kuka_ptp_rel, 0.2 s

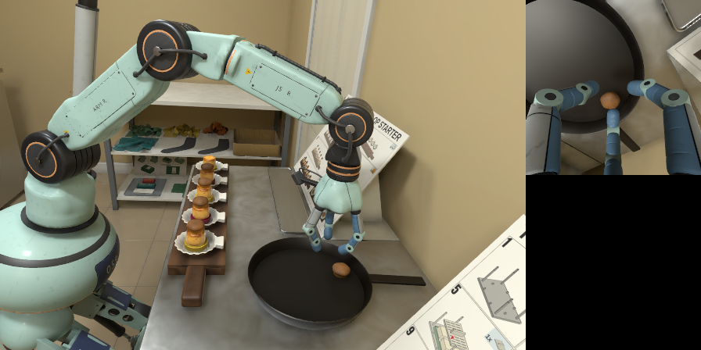R joints 17 33 67 4 70 -42, 559 -172 63, 0 0 -100, 92 40 0, 41, tips 0 -29 147, 25 14 147, -25 14 146. Torso joints 172. Base. Camera 385 -740 466, 5 91 -42, 100 -2 7

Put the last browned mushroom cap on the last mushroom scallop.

PTP_REL {A1 1.11, A2 4.30, A3 -7.36, A4 0.01, A5 3.05, A6 0.27}
GRIP(41.5)
